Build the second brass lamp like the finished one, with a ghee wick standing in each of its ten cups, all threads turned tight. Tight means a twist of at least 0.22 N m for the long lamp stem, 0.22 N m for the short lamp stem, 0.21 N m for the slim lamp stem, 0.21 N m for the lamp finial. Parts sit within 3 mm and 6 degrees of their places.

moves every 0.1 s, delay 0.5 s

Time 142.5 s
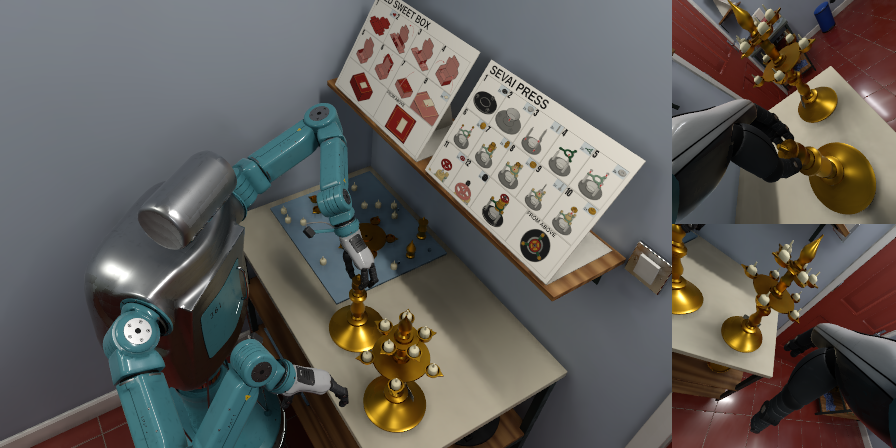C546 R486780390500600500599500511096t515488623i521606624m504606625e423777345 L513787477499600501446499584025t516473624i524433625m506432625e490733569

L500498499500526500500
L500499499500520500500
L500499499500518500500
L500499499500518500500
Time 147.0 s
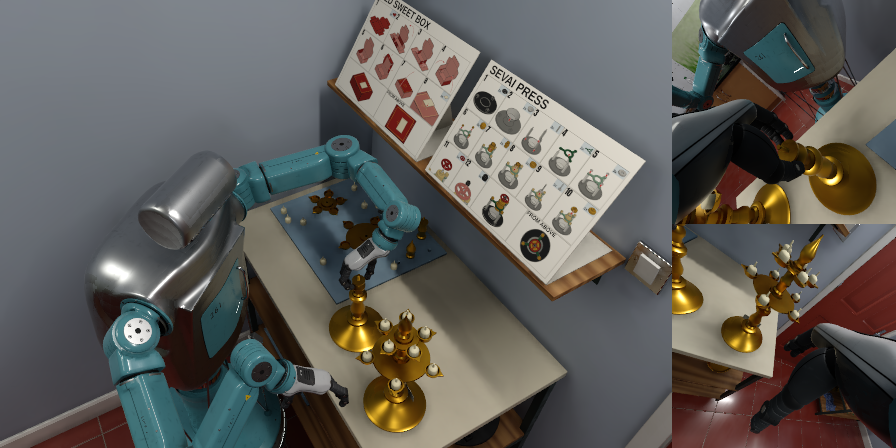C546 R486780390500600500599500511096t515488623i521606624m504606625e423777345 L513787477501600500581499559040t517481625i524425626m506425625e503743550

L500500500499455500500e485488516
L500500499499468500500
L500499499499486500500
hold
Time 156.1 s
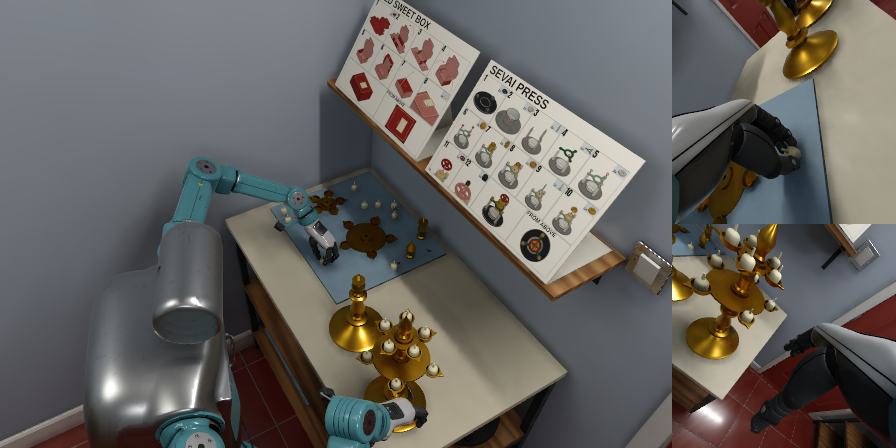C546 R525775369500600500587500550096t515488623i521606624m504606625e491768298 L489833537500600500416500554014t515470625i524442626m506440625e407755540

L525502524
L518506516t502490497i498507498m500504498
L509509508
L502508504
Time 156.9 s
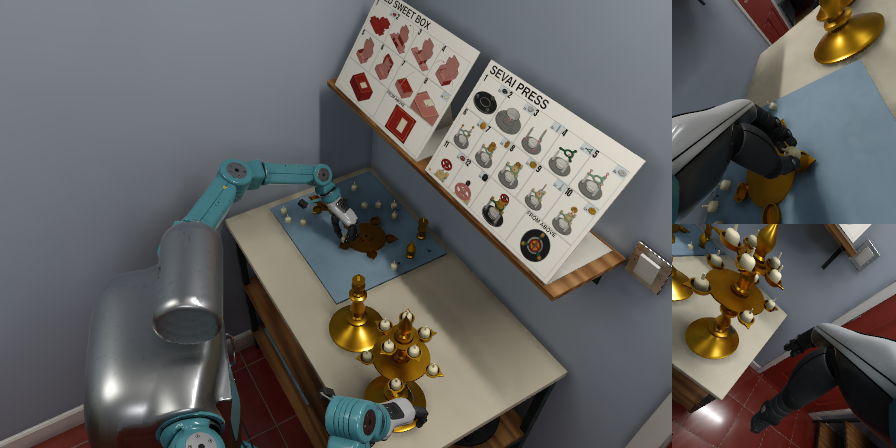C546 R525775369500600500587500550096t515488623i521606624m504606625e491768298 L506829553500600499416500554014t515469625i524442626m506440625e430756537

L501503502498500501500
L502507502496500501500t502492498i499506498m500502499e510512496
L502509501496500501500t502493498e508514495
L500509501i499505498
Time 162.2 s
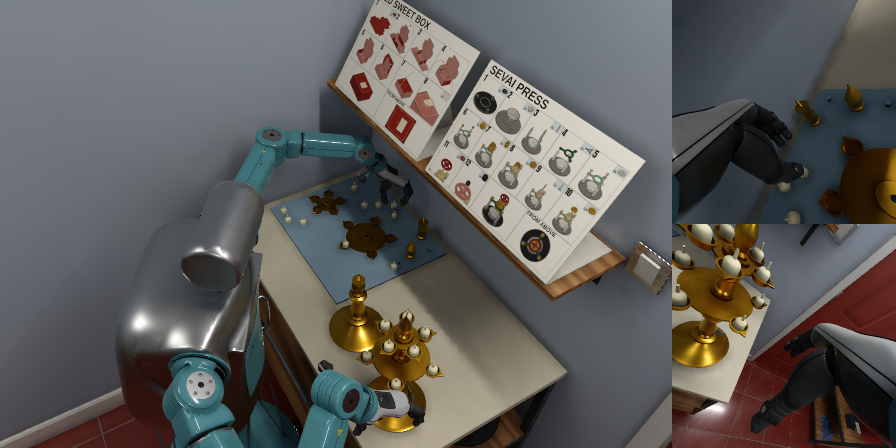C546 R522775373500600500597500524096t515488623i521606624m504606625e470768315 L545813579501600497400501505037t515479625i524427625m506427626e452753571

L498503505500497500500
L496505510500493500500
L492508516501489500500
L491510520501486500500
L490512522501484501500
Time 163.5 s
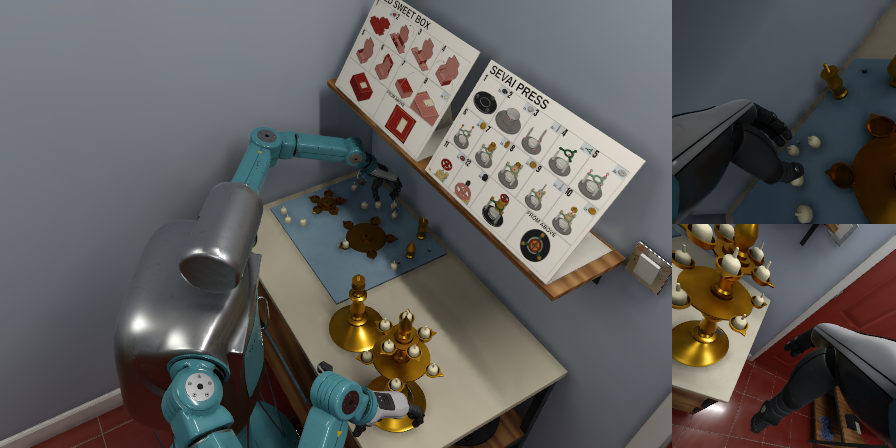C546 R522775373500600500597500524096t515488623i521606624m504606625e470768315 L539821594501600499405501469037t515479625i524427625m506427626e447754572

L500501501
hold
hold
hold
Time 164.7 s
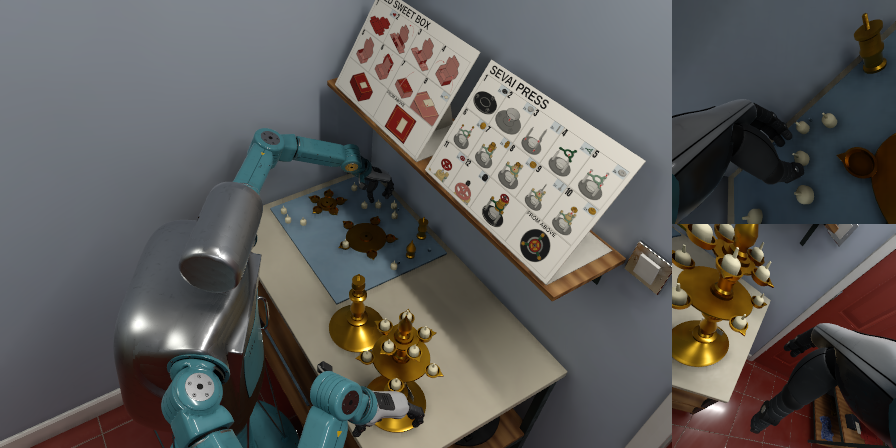C546 R522775373500600500597500524096t515488623i521606624m504606625e470768315 L536831601500600500411500454037t515479625i524427625m506427626e450755571

hold
Lt500496500i500503500m500503500
Lt500493500i500505500m500506500
Li500505500
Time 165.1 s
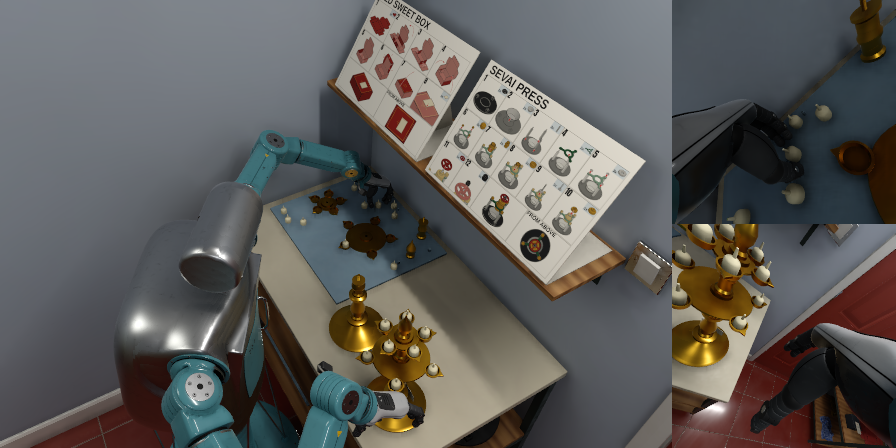C546 R522775373500600500597500524096t515488623i521606624m504606625e470768315 L536836601500600500411500454037t515479625i524427625m506427626e452756571

Lt500494500i500505500m500506500
Lt500494500i500505500m500506500
Lt500495500i500505500m500506500
Lt500494500i500506500m500506500
Lt500499500i500506500m500501500
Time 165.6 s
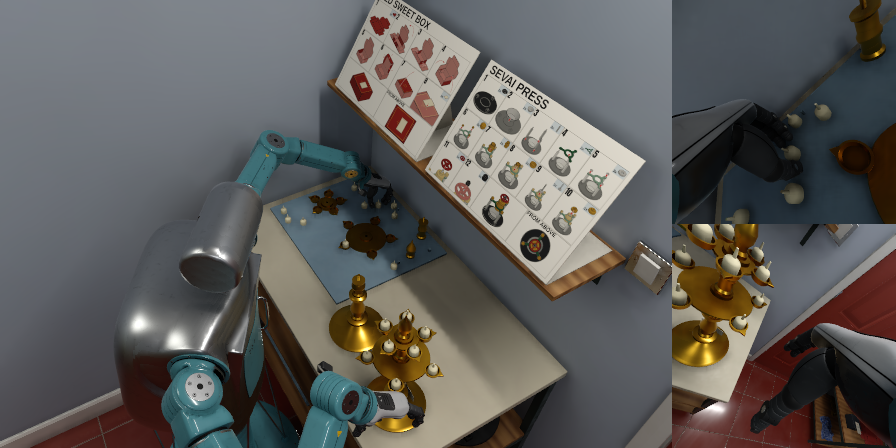C546 R522775373500600500597500524096t515488623i521606624m504606625e470768315 L536836601500600500411500454027t515474625i524431626m506432626e452756571

Lt500499499i500506500m500500499
Lt500493498i500502499m500504498
Lt501489497m500505498
Lt501491498m500504499
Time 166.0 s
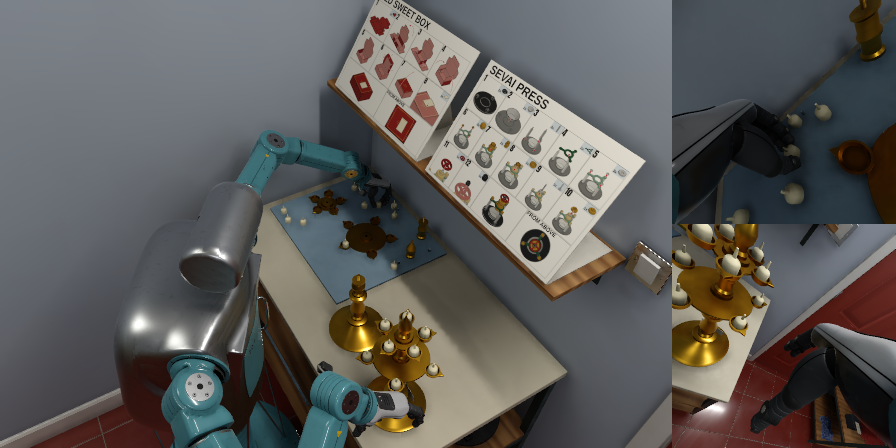C546 R522775373500600500597500524096t515488623i521606624m504606625e470768315 L536835601500600500411500454016t515469625i524437626m506438626e452756571

L500498500i499502499
L497489498i499503499
L492480493m500505498
L480479482t501492498
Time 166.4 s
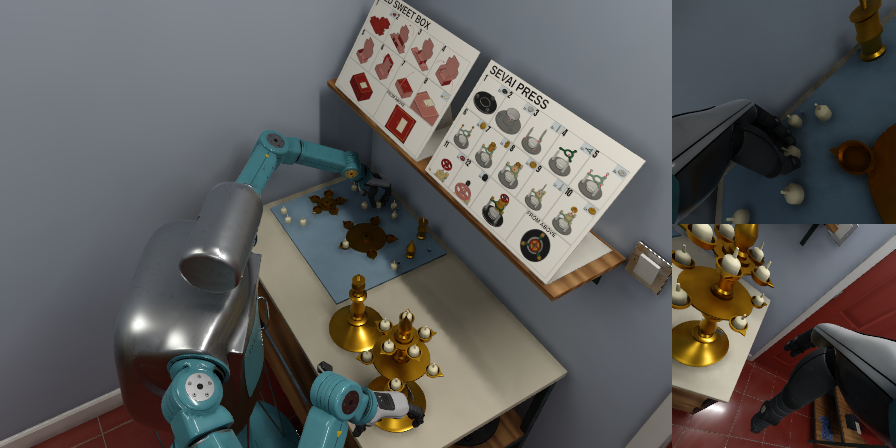C546 R522775373500600500597500524096t515488623i521606624m504606625e470768315 L536835601500600500411500454015t515468625i524439626m506439625e452756571

L468484471
L461490465i499504499e452498502
L460494463t501491497
L464499465t501490497m499505498
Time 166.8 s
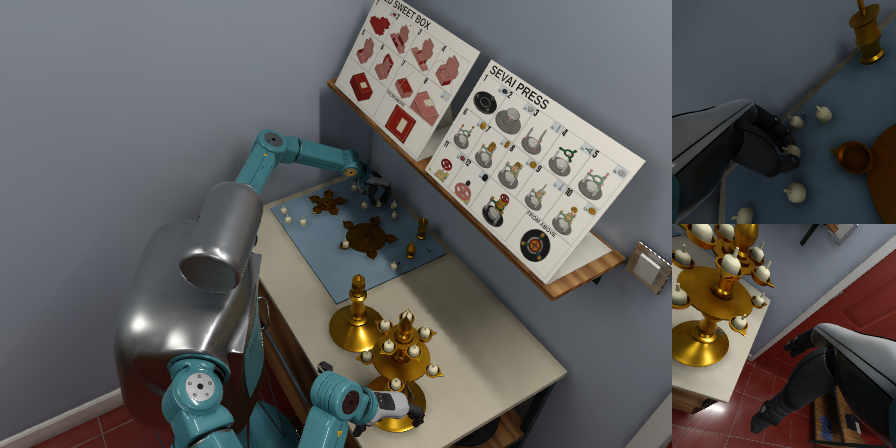C546 R522775373500600500597500524096t515488623i521606624m504606625e470768315 L534831599500600500411500454015t515468625i524438625m507438626e448755572

L468504471
L479509481m500506498
L490511491
L497508497
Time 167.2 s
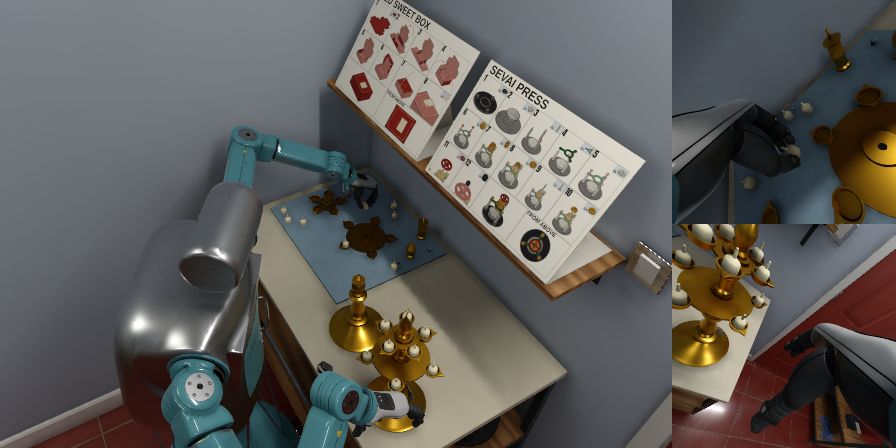C546 R522774373500600500597500524096t515488623i521606624m504606625e470768315 L519826586501600501411501454014t516467625i524438626m507438626e429753572

hold
hold
hold
L500500500
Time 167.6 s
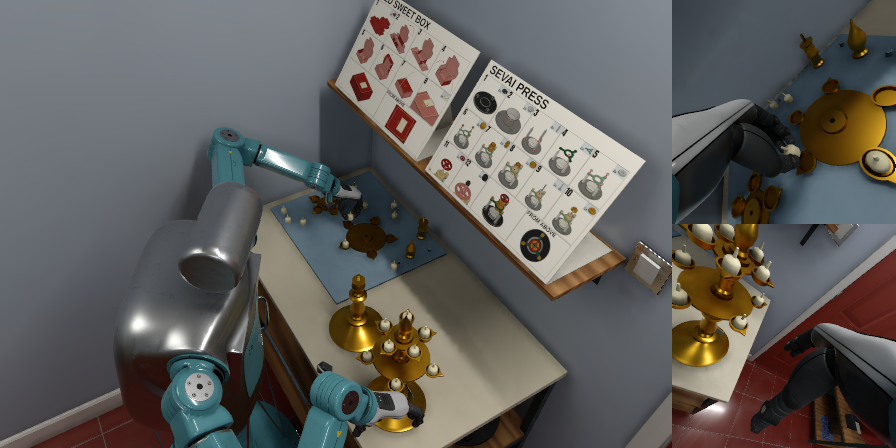C546 R522775373500600500597500524096t515488623i521606624m504606625e470768315 L510829577501600500411501454014t516467625i524438626m507439626e420753571

L499503499t500492498m499505498
L498509498502500499500t500493498i500503499
L498512498503500498500m500504498
L499511499t500494499
L500507500m500504499
Lt500494499
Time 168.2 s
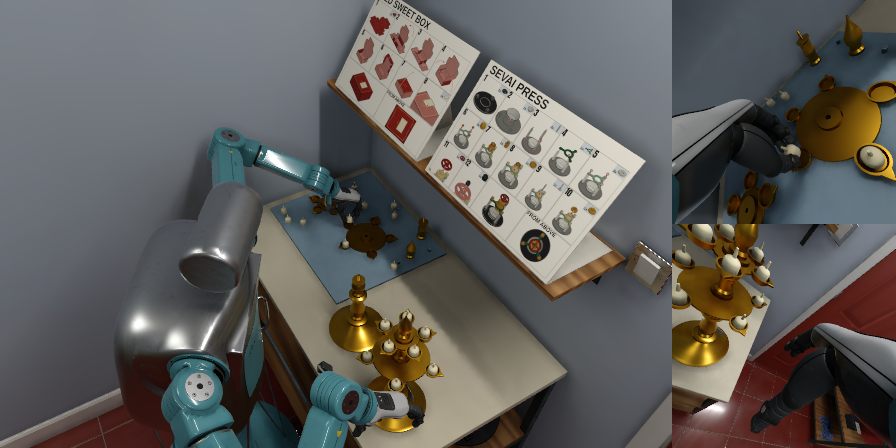C546 R522775373500600500597500524096t515488623i521606624m504606625e470768315 L510830577500600500411500454014t516467625i524438626m507439626e421753571

Lm500503499
Li499502500
Lt500494499
Lt500496499
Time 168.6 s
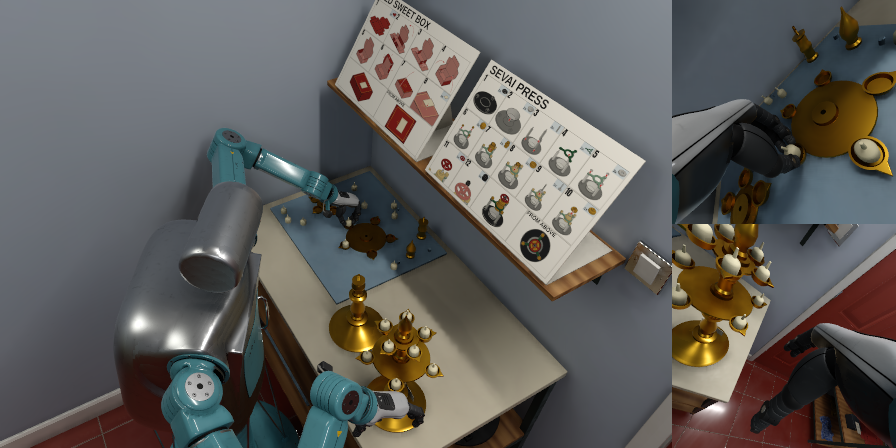C546 R522775373500600500597500524096t515488623i521606624m504606625e470768315 L509834577502600503411503454015t516468625i524438625m507439625e421754571

Lt500499500i500501500m500501500
L500499500t500501500i500500499m500499500
Lt500501500i500499500
L500498500t500502500i500498500m500498500
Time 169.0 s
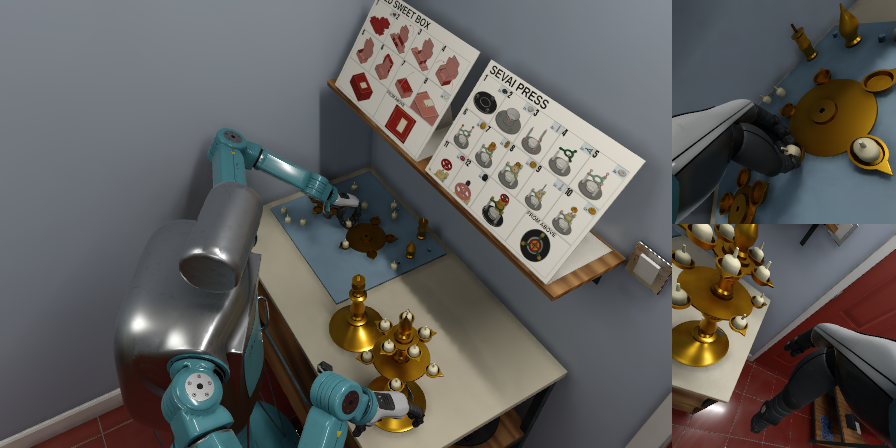C546 R522775373500600500597500524096t515488623i521606624m504606625e470768315 L509834577502600503411503454015t516468625i524438626m507438626e421754571

L500491500t500502500i500497500m500497500
L501482501t500506500i500494500m500495500
L509476506500497500500t500510499i500489500m500490500
L520476512499494500500t500508499i500493500m500492500e511503502
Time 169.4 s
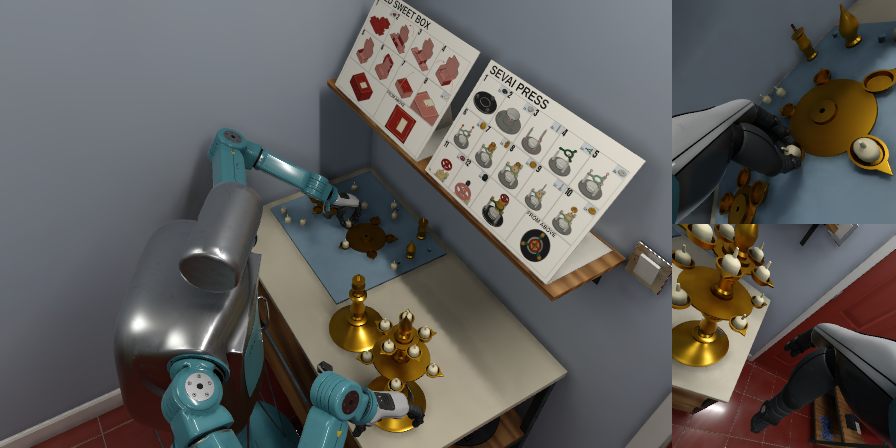C546 R522775373500600500597500524096t515488623i521606624m504606625e470768315 L509834577502600503411503454017t515469625i524438626m507438626e421754571

L532484518499491501500e527504505
L539493522499489501500t500501500
L542499524500488500500
L542502524500488500500
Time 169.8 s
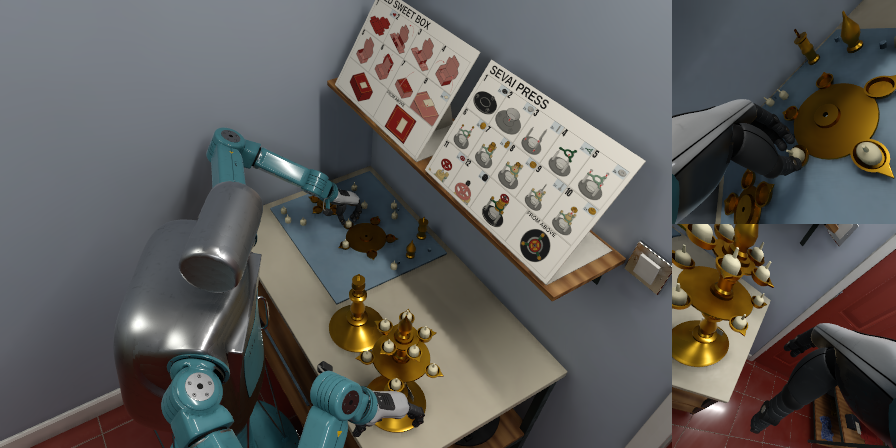C546 R522775373500600500597500524096t515488623i521606624m504606625e470768315 L510829577502600503412503453026t515474625i524433626m507433626e420752571

L542502523500489500500
L540502523500489500500
L535502521500490500500
L529502517500491500500
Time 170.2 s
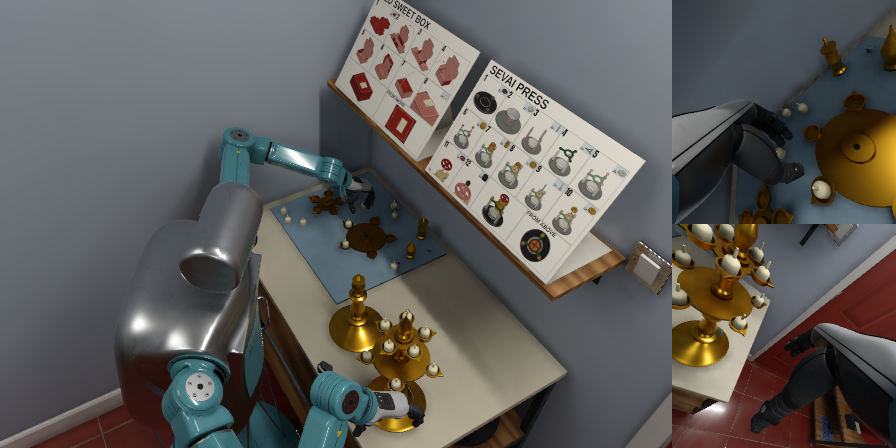C546 R522774373500600500597500524096t515488623i521606624m504606625e470768315 L523823585501600501419501442038t515480625i524427626m507427626e436754572

L521501512500494500500
L514500508501496500500
L507500504
hold
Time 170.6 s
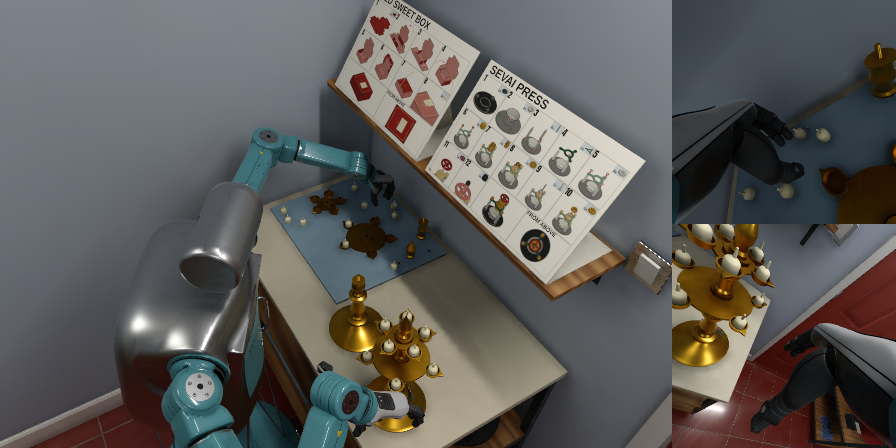C546 R522775373500600500597500524096t515488623i521606624m504606625e470768315 L541824595500600500430500429038t515480625i524427626m507427626e456754570

hold
hold
L500500501
L500502501
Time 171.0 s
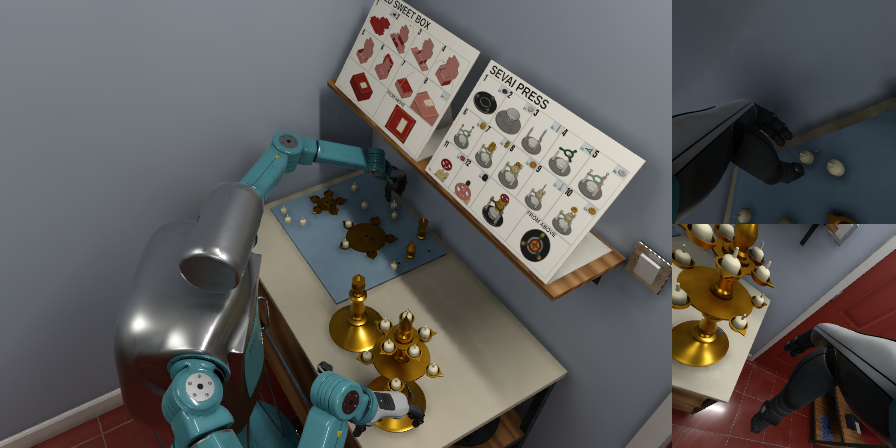C546 R522775373500600500597500524096t515488623i521606624m504606625e470768315 L549824599500600500436500424038t515480625i524427626m507427626e464755567

L500511501
L500521501
L500523501
L500519500
L500514500
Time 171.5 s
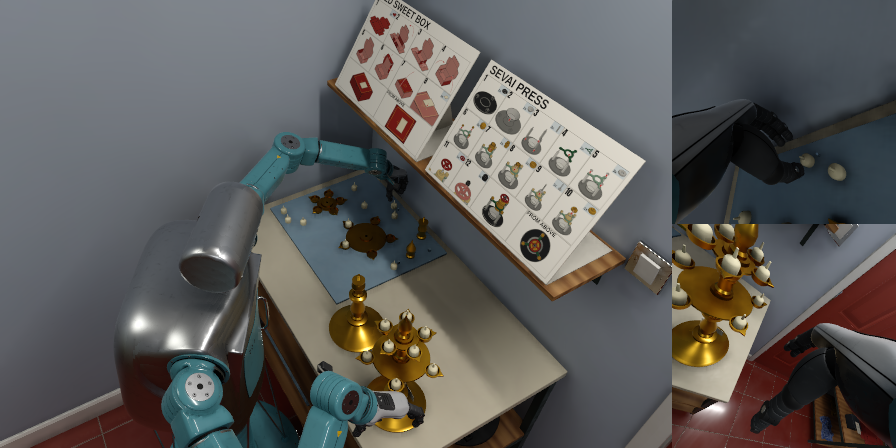C546 R522775373500600500597500524096t515488623i521606624m504606625e470768315 L549824600500600500436500423038t515480625i524427626m507427626e464755567

L500509500
hold
L500501500
hold
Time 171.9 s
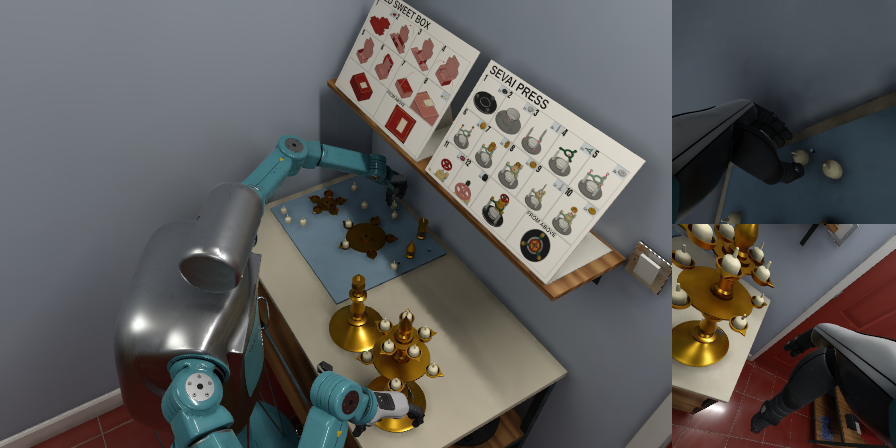C546 R522775373500600500597500524096t515488623i521606624m504606625e470768315 L549832600500600500436500424038t515480625i524427626m507427626e467758566

hold
hold
Lt500493500i500506500m500506500
hold
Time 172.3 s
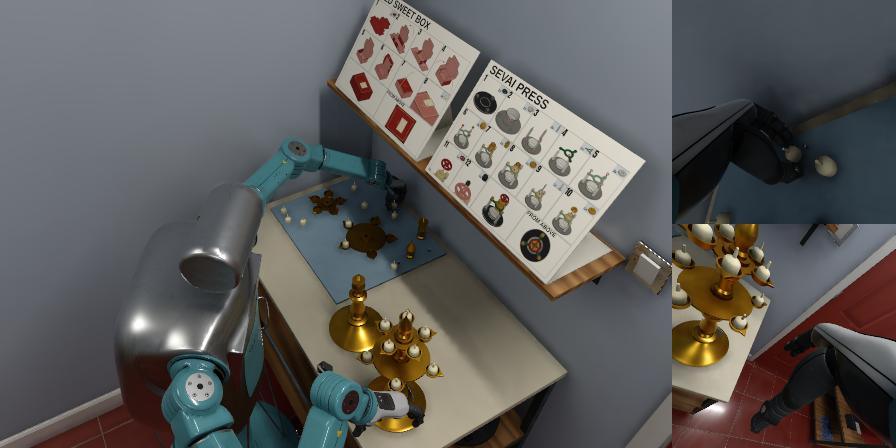C546 R522775373500600500597500524096t515488623i521606624m504606625e470768315 L549836600500600500436500423038t515480625i524427626m507427626e468759566

Lt500494500i500506500m500506500
Lt500494500i500506500m500507500
Lt500495500i500506500m500506500
Lt500495499i500506499m500507499
Lt500494499i500507499m500507499
Lt500499500i500501500m500506500
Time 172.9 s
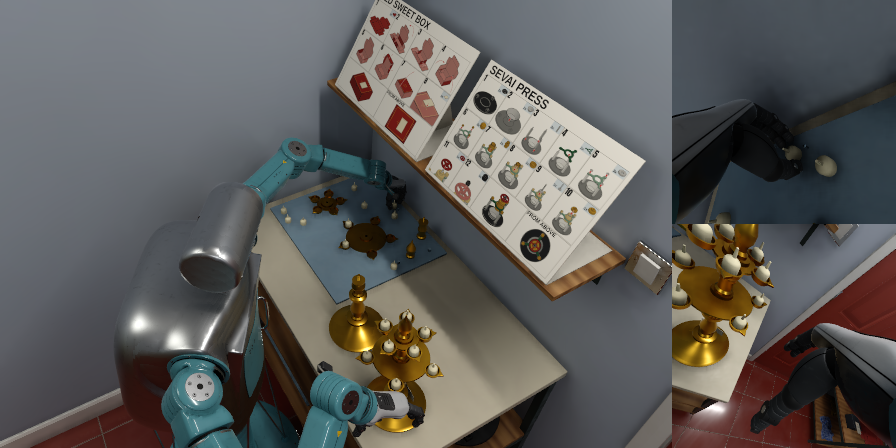C546 R522775373500600500597500524096t515488623i521606624m504606625e470768315 L549836600500600500436500424026t515473625i524433626m507432626e468759566

Lt500496499i499502499m500501499
Lt501490497i499503499m499502498
L500495499t501492498i499502499m499501498
L499486499i499503499
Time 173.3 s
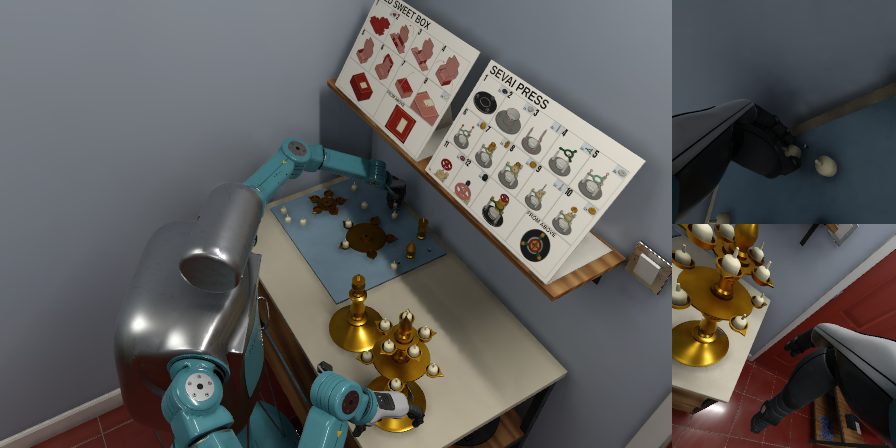C546 R522775373500600500597500524096t515488623i521606624m504606625e470768315 L549836600500600500436500424015t515470625i524439626m507440626e468759566

L494478494500501500500t500495499
L485476484500503500500m500503499
L477481475500505500500t500494498
L471490469500506500500t501493498i500504499
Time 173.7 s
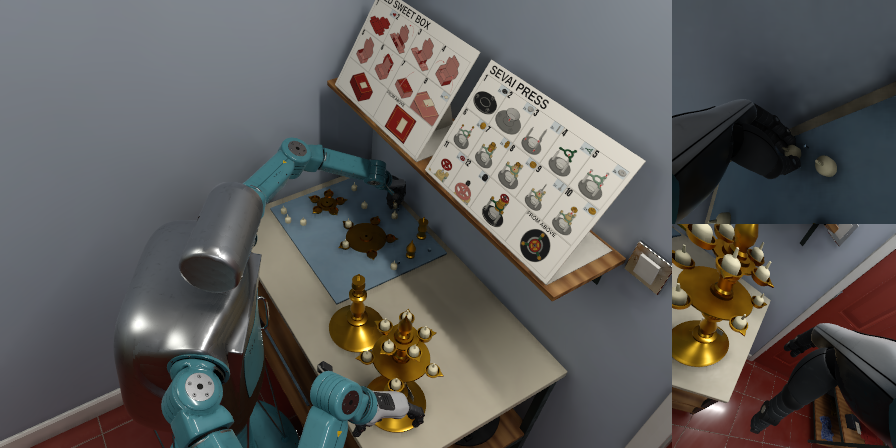C546 R522775373500600500597500524096t515488623i521606624m504606625e470768315 L549835600500600500436500424014t515468624i524439626m506440625e467758566

L471499468499507500500t501492498i500505499m500503499
L474505472499506501500
L482509480499504501500
L491512489
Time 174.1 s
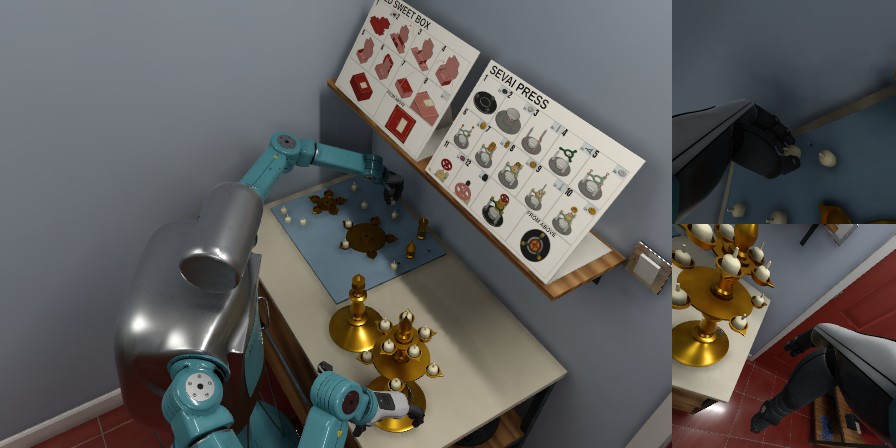C546 R522775373500600500597500524096t515488623i521606624m504606625e470768315 L543826594500600501433501426015t515469625i524439625m506440625e457755570

L496511496
hold
hold
hold
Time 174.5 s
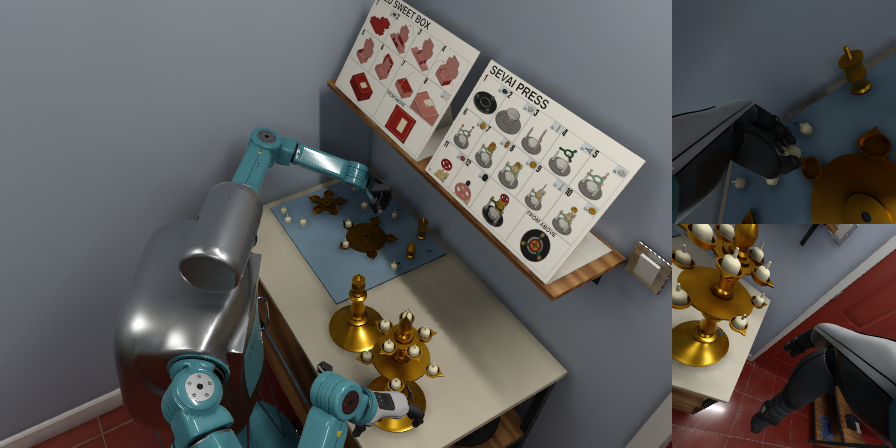C546 R522775373500600500597500524096t515488623i521606624m504606625e470768315 L533827582500600501427501432014t515468624i524439626m506440625e446754572

L500506500500500498500t501494499i499504499
L499511501500500497500i499503499m500502499
L499512500t500495499
L499509500500500499500
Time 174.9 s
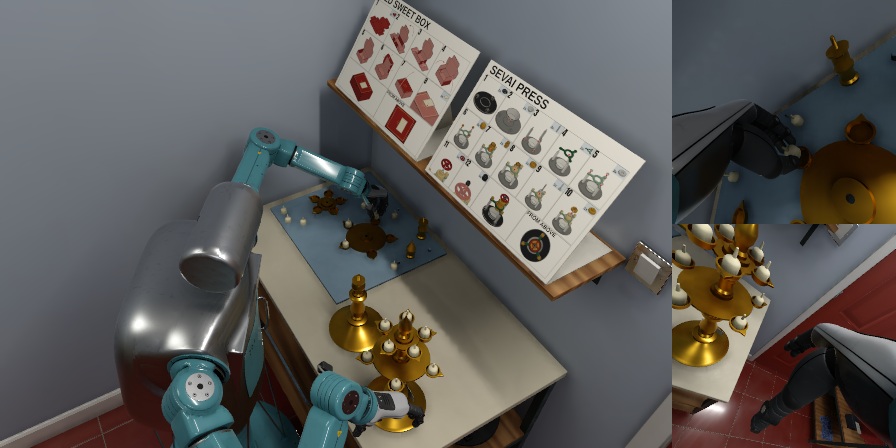C546 R522775373500600500597500524096t515488623i521606624m504606625e470768315 L532830581500600500426500432014t515468624i524439626m506440625e446754572

L500505500t500496499
hold
Lm500501500
Lt501496499i499502499
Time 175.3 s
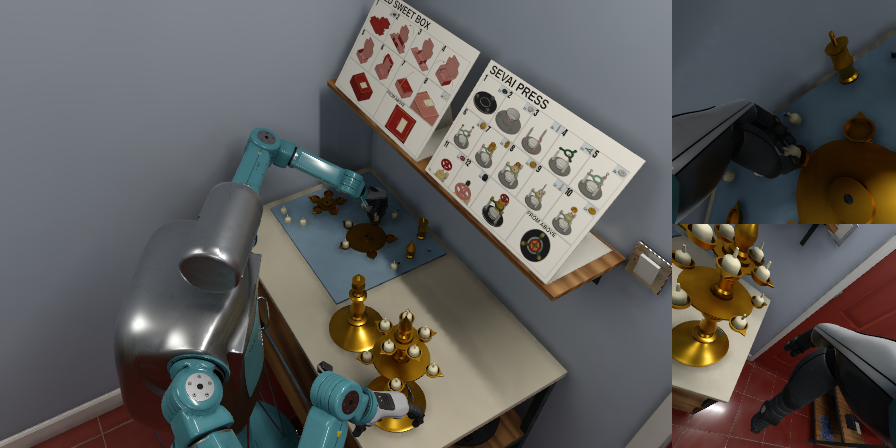C546 R522775373500600500597500524096t515488623i521606624m504606625e470768315 L532833581502600500426502432015t515469625i524439626m506440625e446754572

hold
Lt500498500i500501500
L500499500t499500500i500501500m500500499
Lt500501500i500499500m500499500
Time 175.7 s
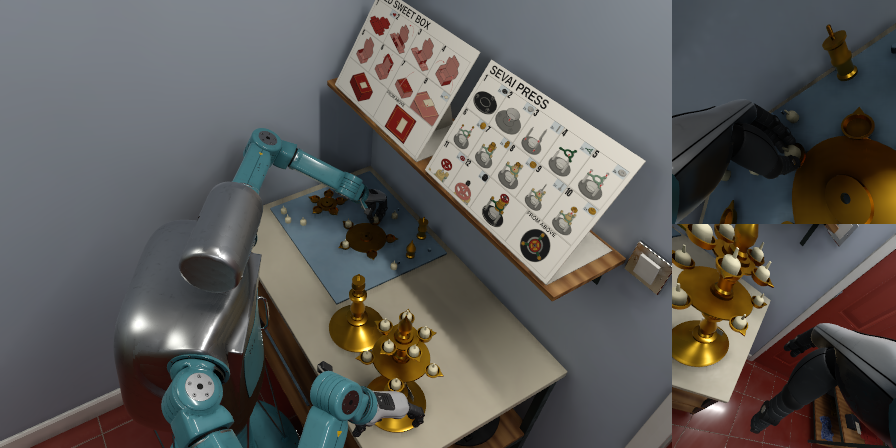C546 R522775373500600500597500524096t515488623i521606624m504606625e470768315 L532834581503600500426502432015t515469625i524439626m506440625e446755572

Lt500502500m500498500
L500494500t500502500i500498500m500497500
L500483500t500503500i500497500m500497500
L504476501500504500500t500507500i500492500m500492500
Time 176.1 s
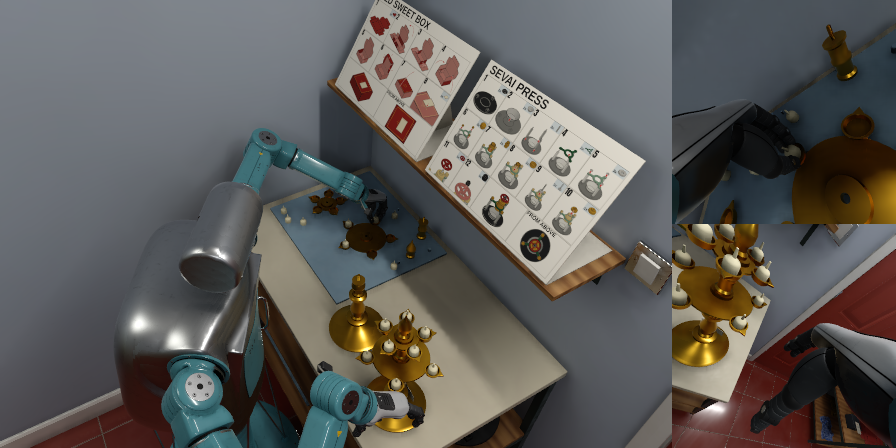C546 R522775373500600500597500524096t515488623i521606624m504606625e470768315 L532834581503600500426502432016t515470625i524438626m506439625e446755572

L510475503500509500500t501508500i500491500m500491500
L515481506500514501500
L519491507500517501500
L521499507500518501500
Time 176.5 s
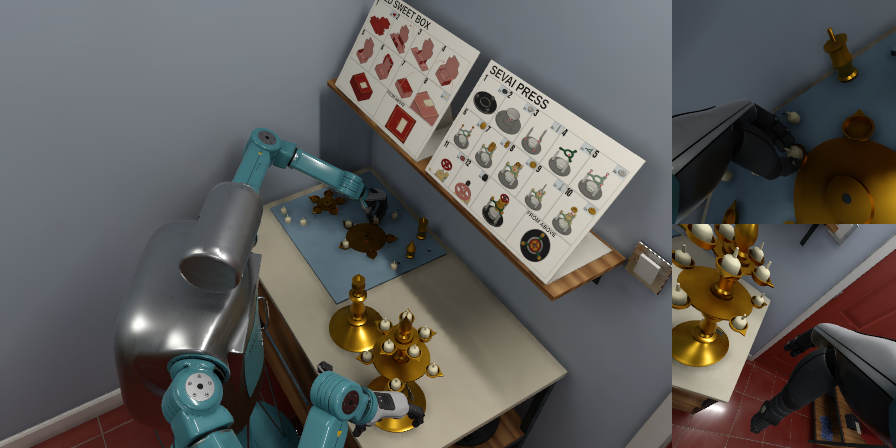C546 R522775373500600500597500524096t515488623i521606624m504606625e470768315 L532831581503600500427502432021t514472625i524436626m506436625e445754572

L521503507500519501500
L519503507501518501500
L517502506501515501500
L513501505501512500500e515499497
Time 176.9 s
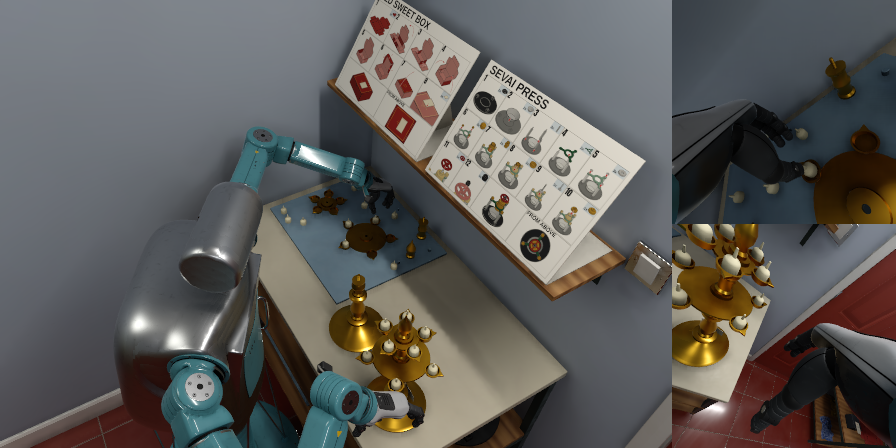C546 R522775373500600500597500524096t515488623i521606624m504606625e470768315 L537823583502600500415501447037t515480625i524427626m506428625e446754572

L509501504501509500500
L506500502500505500500
L502501501500502500500
hold
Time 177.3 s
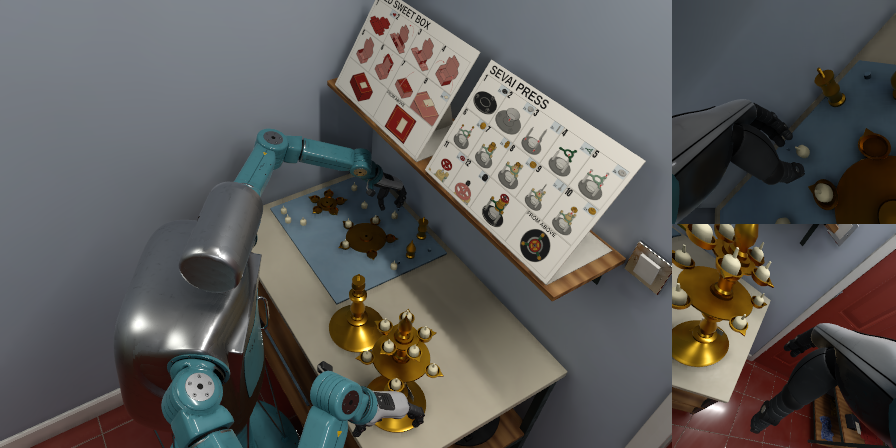C546 R522775373500600500597500524096t515488623i521606624m504606625e470768315 L546824586500600500405500470038t515480625i524427626m506427625e454755570

hold
hold
hold
hold
